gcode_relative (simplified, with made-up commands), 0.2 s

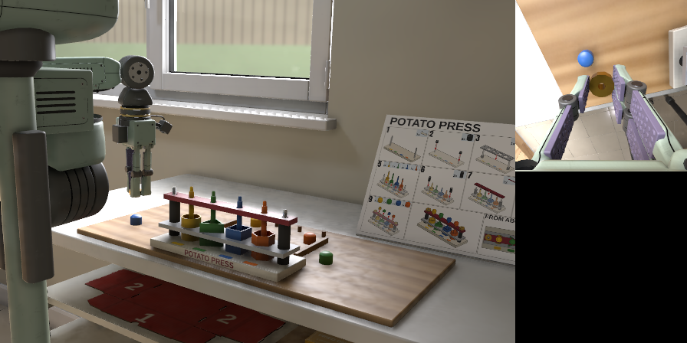R 539 223 907, 1 1 -100, -17 -99 -1, 27. Base. Camera -202 -748 1184, 75 63 -19, 65 -76 3

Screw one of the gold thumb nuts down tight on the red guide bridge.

G91 G1 X-1.5 Y-19.8 Z11.9 A-0.1 B0.0 C15.4 S17.8
